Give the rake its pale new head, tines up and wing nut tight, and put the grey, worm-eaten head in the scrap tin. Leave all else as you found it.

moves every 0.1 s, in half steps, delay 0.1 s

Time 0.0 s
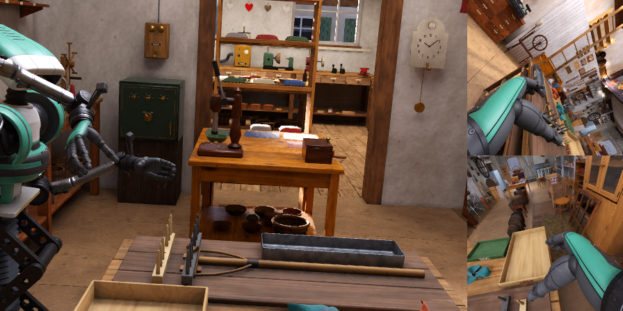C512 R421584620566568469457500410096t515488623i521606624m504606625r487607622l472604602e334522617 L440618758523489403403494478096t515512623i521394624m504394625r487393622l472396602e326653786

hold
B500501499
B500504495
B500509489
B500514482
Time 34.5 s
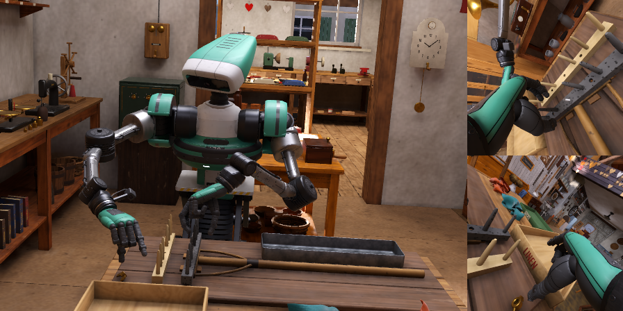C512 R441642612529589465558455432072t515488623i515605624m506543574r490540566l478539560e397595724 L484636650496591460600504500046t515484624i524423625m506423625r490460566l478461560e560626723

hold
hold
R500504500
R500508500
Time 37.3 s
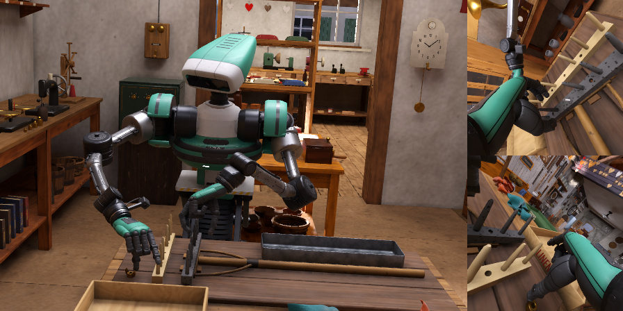C512 R449649617529589464556454431072t516488623i515605624m506543574r490540566l478539560e395599726 L484636650496591460600504500046t515484624i524423625m506423625r490460566l478461560e560626723

R505450504
R500444500
R500452500
R502466501e496472498
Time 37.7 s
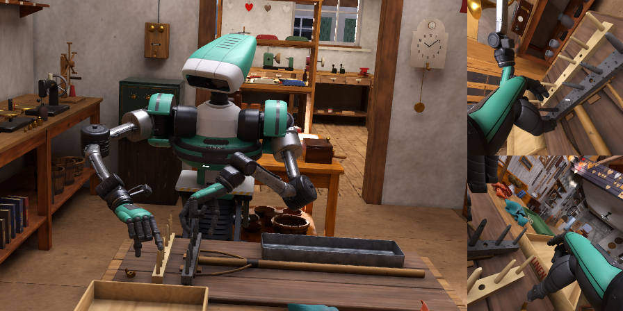C512 R450639617529589464556454431072t515488623i515605624m506543574r490540566l478539560e393593727 L484636650496591460600504500046t515484624i524423625m506423625r490460566l478461560e560626723

R500482500
R500492500502500501500
hold
hold
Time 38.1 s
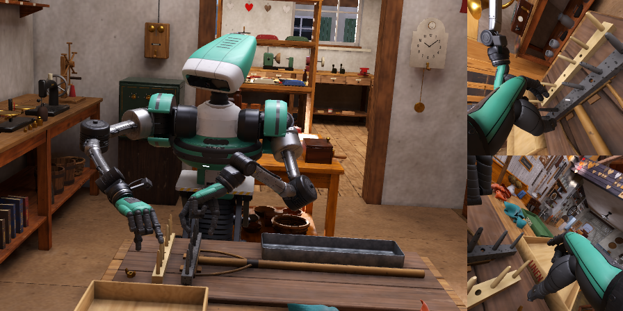C512 R450635617529589465556455431072t515488623i515605624m506543574r490540566l478539560e392589726 L484636650496591460600504500046t515484624i524423625m506423625r490460566l478461560e560626723

hold
hold
hold
R502500501
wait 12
R499500502499494502500t500510502i500495502
R497500503498488506500t500516502i500489502
R491502505495482511500t500515501i500489501
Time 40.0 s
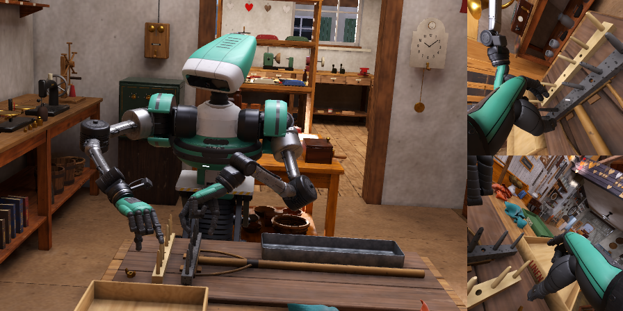C512 R451635617529589465558455432069t515490623i515604624m506543574r490540566l478539560e392589726 L484636650496591460600504500046t515484624i524423625m506423625r490460566l478461560e560626723

R488502508491474516500t500511500i500488500
R485502509490470518500t499509500i500490500
R485502509491470520500t500512500i500488500
R487504510493470521500t500512500i500489500
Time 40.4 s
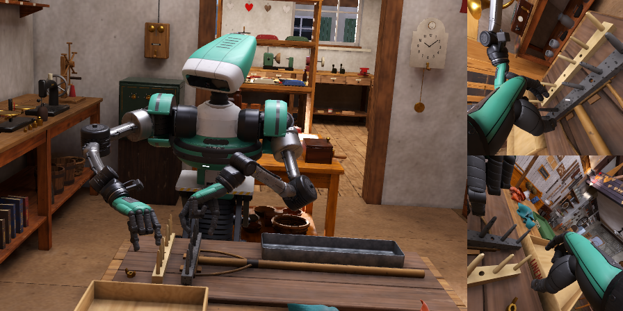C512 R448636619525590465573458445044t515507625i515588625m506543574r490540566l478539560e393592726 L484636650496591460600504500046t515484624i524423625m506423625r490460566l478461560e560626723

R486504512492470518500t500510500i500489500
R485502511492470518500t500498500i500499500
R485504509492470518500t500509498i501488498m500500499r500500499l500500499
R485502509491470520500t500500499i500497500m500501500r500500501l501500500
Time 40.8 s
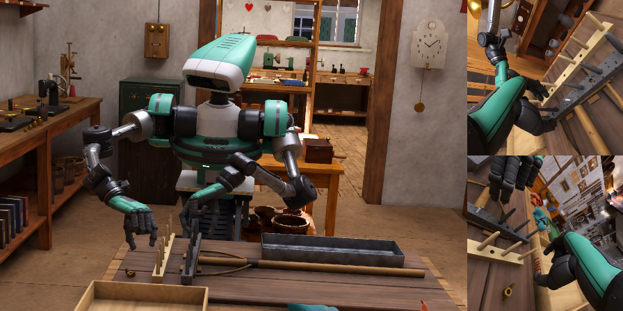C512 R445637621520591465588467465027t515518625i515576626m506543574r490540566l478539560e396593725 L484636650496591460600504500046t515484624i524423625m506423625r490460566l478461560e560626723

R485504509493470521500t500504500i500496500m500500501r500500501
R485502509494470519500t501510499i501491499m500500499r500500499l501500500
R485504509492470518500t502524494i503476493m500500497r500500497l500500498
R487506510492472518500t500501500i500499500m499500500r499500500l499500500
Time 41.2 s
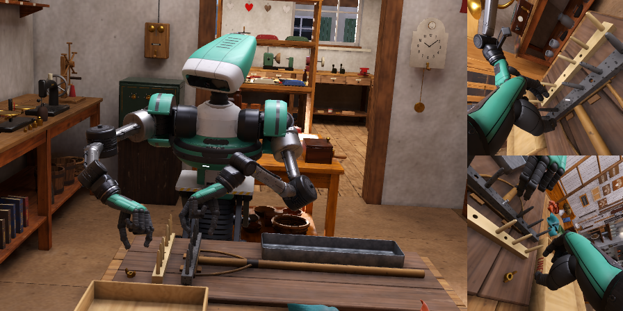C512 R441638623515592463598481490013t516527624i516566625m506543574r490540566l479539559e401592722 L484636650496591460600504500046t515484624i524423625m506423625r490460566l478461560e560626723

R487506510493474517500t499491502i498510502m500500502r500500501l500500501
R490510509496478516500m500500502
R491514507497482512500e512492492
R494518504497488507500e509496493
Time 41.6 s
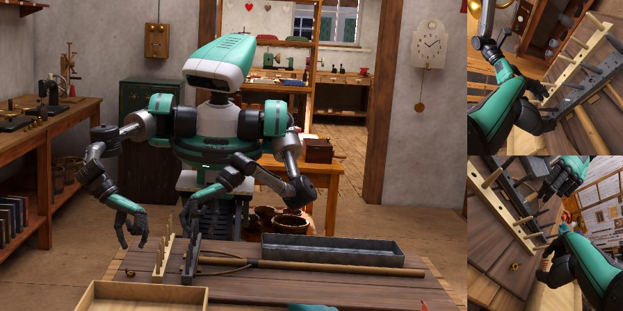C512 R439640625510591461599492509019t515523625i515570625m506544574r490540566l479539560e403590720 L484636650496591460600504500046t515484624i524423625m506423625r490460566l478461560e560626723

R495522502498492506500i500501500
R499524502
R499528502
R500528500
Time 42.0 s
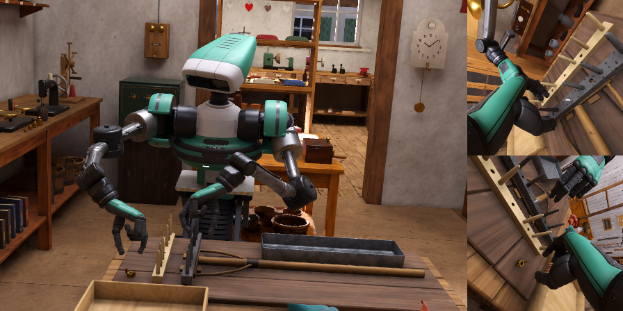C512 R438645625510591460599496514020t515522625i515571625m506544574r490540566l479539560e405592719 L484636650496591460600504500046t515484624i524423625m506423625r490460566l478461560e560626723

R502526501
R500520500
R500512500
R500506500
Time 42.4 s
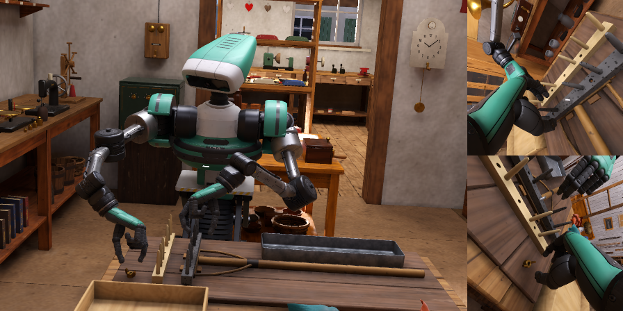C512 R438650625510591460599496514020t515522625i515571625m506544574r490540566l479539560e407594719 L484636650496591460600504500046t515484624i524423625m506423625r490460566l478461560e560626723

hold
hold
hold
R499504502
R499508502
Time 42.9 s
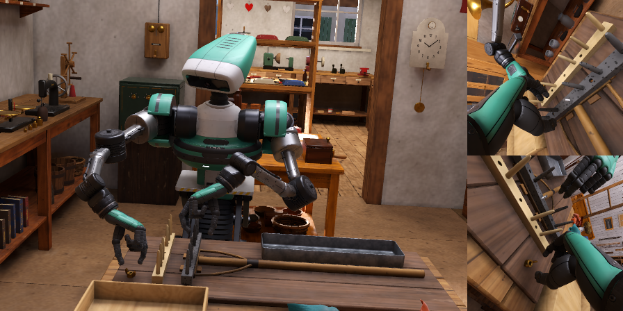C512 R438651625510591460599496514020t515522625i515571625m506544574r490540566l479539560e407595719 L484636650496591460600504500046t515484624i524423625m506423625r490460566l478461560e560626723

R501518503
R501524503
R500528504499500502500
R500524504
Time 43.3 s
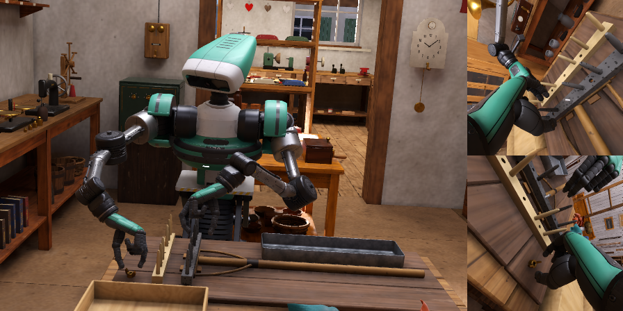C512 R438655626509591460599496514020t515522625i515571625m506544574r490540566l479539560e407597719 L484636650496591460600504500046t515484624i524423625m506423625r490460566l478461560e560626723

R501520503
R500514500
R500510500
hold
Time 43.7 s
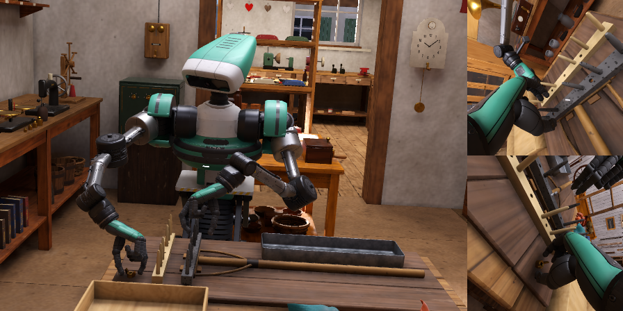C512 R438659626509591460599496514020t515522625i515571625m506544574r490540566l479539560e408598719 L484636650496591460600504500046t515484624i524423625m506423625r490460566l478461560e560626723

hold
Rt500504500i500498500
R500502500t500509500i500492500
Rt501513500i501489500
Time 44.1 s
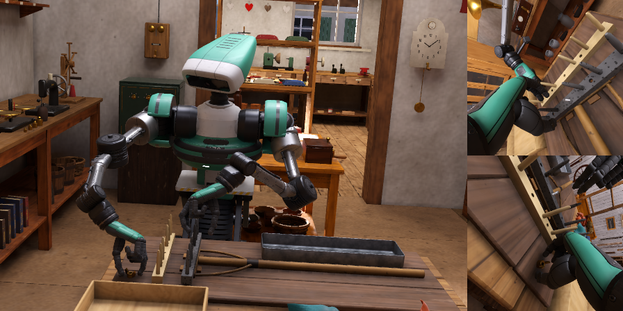C512 R438660626509591460599497514018t514524625i515570625m506544574r490540566l479539560e408599719 L484636650496591460600504500046t515484624i524423625m506423625r490460566l478461560e560626723

Rt501512500i501488500
Rt502505499i500496499
Rt502508497i500494497m500500498r500500498l500500498
R500502500t502512495i501490496m500500497r500500497
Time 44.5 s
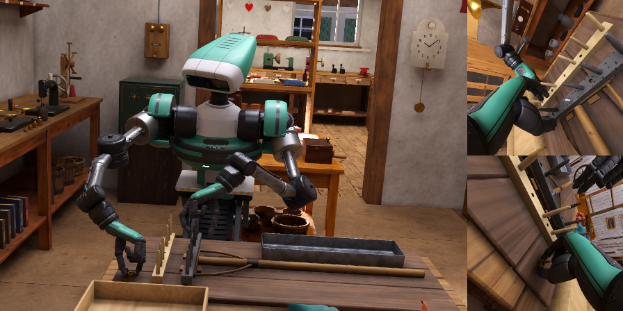C512 R438660626508591460599497514006t513532625i516562625m506544574r490540566l479539560e408599719 L484636650496591460600504500046t515484624i524423625m506423625r490460566l478461560e560626723

Rt502511497i501491498m500500497l501500497
Rt502511497i501491497m500500497r500500497l501501497
Rt502506498i501494498m500500497r500500497
Rt502505499m500500497r500500497l500500498
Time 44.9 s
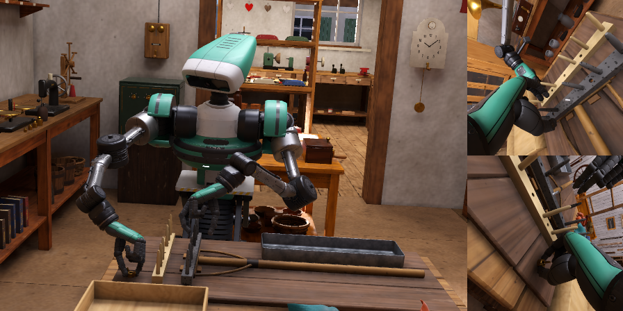C512 R438660626509591460599497514004t514533624i515561625m506544570r490540562l479540556e408599719 L484636650496591460600504500046t515484624i524423625m506423625r490460566l478461560e560626723

Rt501504499i500496499m500500497r500500497l500500498
Rm500500497r500501498l500501498
hold
R500496500i501496499r499501500
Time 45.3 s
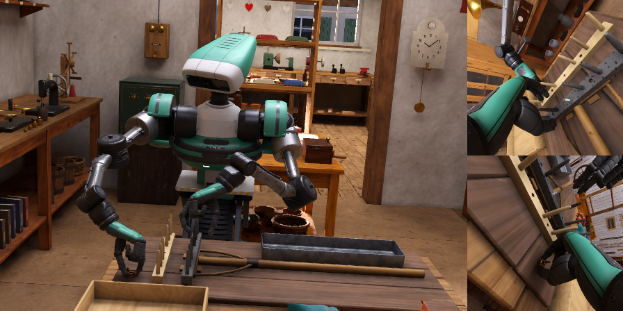C512 R438660626509591460599497514005t514533624i515562625m506544566r491541559l479541553e408599719 L484636650496591460600504500046t515484624i524423625m506423625r490460566l478461560e560626723

R500490500t501504499
R500478500l500500501
R499464502
R499450502499502497500
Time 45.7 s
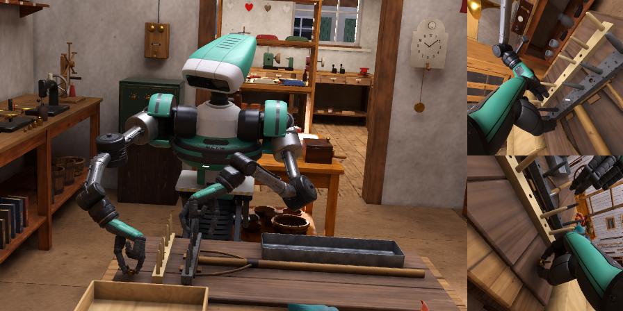C512 R438657626509591460599497514005t514533624i516562625m506544566r490541559l479541554e407598720 L484636649496591460600504500046t515484624i524423625m506423625r490460566l478461560e560626723

R499444502500504496500e471472507
R498446504499510491500
R498452506497518486500
R496458509496524479500
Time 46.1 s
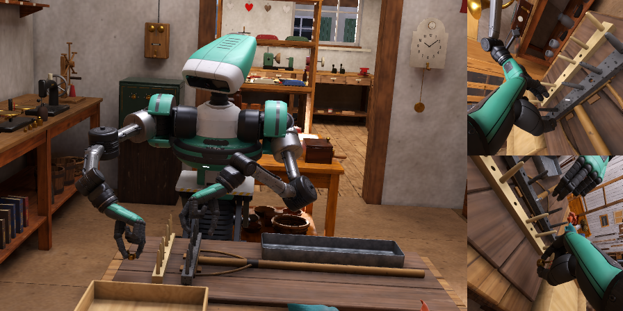C512 R438645626511590458599491506005t514533624i516562625m506544566r490541559l478541554e398593723 L484636649496591460600504500046t515484624i524423625m506423625r490460566l478461560e560627723

R495460511495526476500
R495462511495528476500
R499460508495528476500
R498462510496528474500
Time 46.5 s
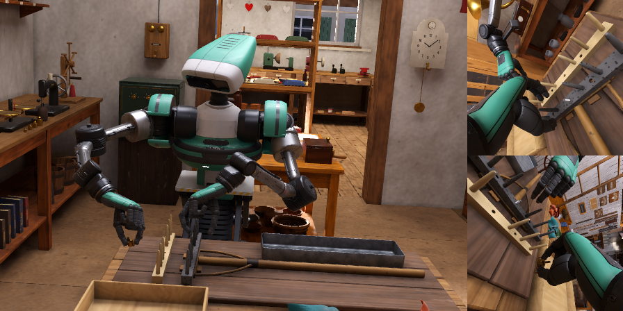C512 R437636628517586452596474487005t514533624i516562625m506544566r490541559l478541554e386593732 L484636650496591460600504500046t515484624i524423625m506423625r490460566l478461560e560627723

R498464510495526476500
R497470507497520481500
R498480504498514488500
R499490502
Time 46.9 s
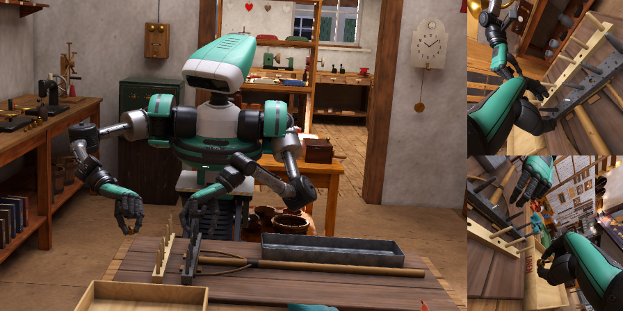C512 R436630629520582447588461474005t514533624i516562625m506544566r490541559l478541554e380593738 L484636650496591460600504500046t515484624i524423625m506423625r490460566l478461560e560627723

R502498501499502497500
hold
R499500502
Rt499504499m500500501 L497500501
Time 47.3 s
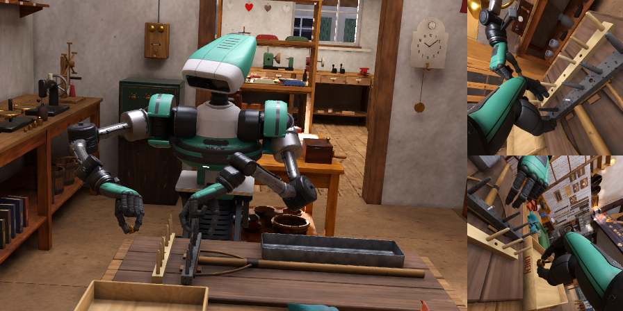C512 R436630629521582447587460473005t514533624i516562625m506544566r490541559l478541554e380594738 L484636650496591460600504500046t515484624i524423625m506423625r490460566l478461560e560627723

L491502501499502497500
L485508500500502496500
L479518498501502494500
L477530499501502494500
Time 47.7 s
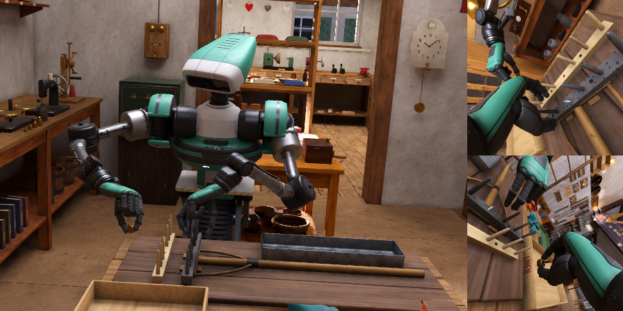C512 R436630629521582447588460473005t513533624i516562625m507544567r490541559l478541554e380593739 L482637649498591460600502499046t515484624i524423625m506423625r490460566l478461560e558626722

L485544500
L495552502
L499550502
L500542500
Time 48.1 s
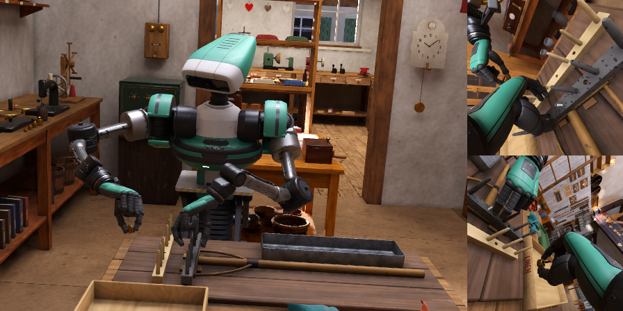C512 R436630629521582447588460473005t513533624i516562625m507544567r490541559l478541554e380594738 L479648649500592460600499498046t515484624i524423625m506423625r490460566l478461560e556629724

L500534500
L499528502
L500520500
L502512501
